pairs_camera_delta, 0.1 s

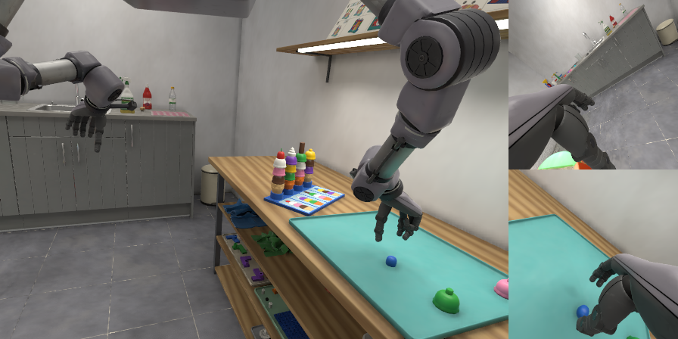R 357 170 801, -8 96 27, 93 -3 38, 65, tips 15 7 125, 24 86 126, 5 86 126, -11 40 66, -27 38 59. L -492 -87 932, -29 90 34, 62 44 -65, 96, tips 15 12 123, 26 -105 124, 5 -106 125, -16 -106 122, -40 -102 103. Base. Camera 1211, 8 -96 -27

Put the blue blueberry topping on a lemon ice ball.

R: position x=+4 y=+10 z=-12 grip=+1 thumb thumb_x=+0 thumb_y=+0 thumb_z=+0 index index_x=+0 index_y=+0 index_z=+0 middle middle_x=+0 middle_y=+0 middle_z=+0 ring ring_x=+0 ring_y=+0 ring_z=-1 little little_x=+0 little_y=+0 little_z=+0 | L: position x=+0 y=-1 z=+0 rotation rx=+0.1 ry=+0.0 rz=+0.0 | base forward=+0 left=+0 turn_left=+0.0
